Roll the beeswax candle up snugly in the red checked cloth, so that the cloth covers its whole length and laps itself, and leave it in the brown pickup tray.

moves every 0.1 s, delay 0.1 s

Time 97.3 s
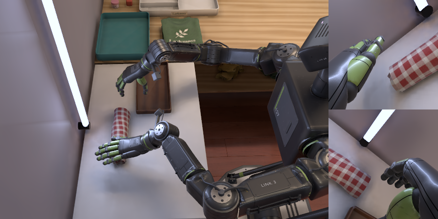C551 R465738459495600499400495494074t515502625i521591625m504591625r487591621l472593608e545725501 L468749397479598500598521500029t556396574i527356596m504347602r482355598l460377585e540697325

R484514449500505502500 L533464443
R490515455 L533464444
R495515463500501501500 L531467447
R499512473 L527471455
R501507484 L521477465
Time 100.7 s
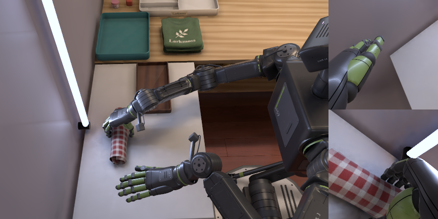C551 R455762432493600500400493501066t515508625i521588625m504590625r487589621l472591608e541732480 L490725358480598500598520500029t556396574i527356596m504347602r482355598l460377585e566688293

R501499500t500499500i500499500m500499500r500494500l500494501
Rt500507500i500496500m500497500
Rt500498500i500499500m500497500r500500501l500498500
Rt500503500i500498500m500499500r500497500l500498500
Rt500509499i500494500m500497500r500496500l500497500
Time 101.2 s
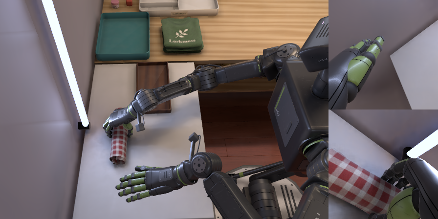C551 R455762432493600500400493501059t515511625i521584625m504586625r487584622l472586609e541732480 L490725358480598500598520500029t556396574i527356596m504347602r482355598l460377585e566688293

R501500501t501518497i500490499m500496499
Rt501522496i499488499m500493499r500497500l500497500
Rt501514498m500493500r500495500l500495500
Rt501509499i500492499r500494500l500495500
Rt500506500i500494500r500494500l500495500
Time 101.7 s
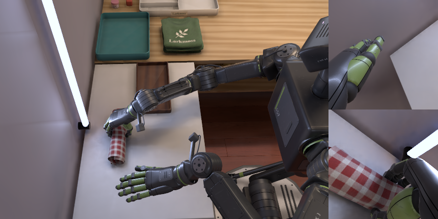C551 R455762432493600500400493501044t516520624i521579625m504579625r487579622l472579610e541732480 L490725358480598500598520500029t556396574i527356596m504347602r482355598l460377585e566688293

Rt500508499i500493500r500495500
R501500501t500516497i500490499m500496499r501495500l500497500
Rt501520496i500488498m500495499
Rt501522495i500487498m500495499
Rl500498500
